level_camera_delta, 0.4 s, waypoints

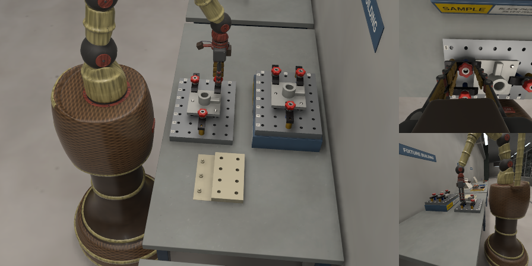R 76 1313 1500, -1 100 0, -2 0 -100, 47. Base. Camera 1427, 0 74 67, 100 0 0

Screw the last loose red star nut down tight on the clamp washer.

R501499500501390500500 B500500500
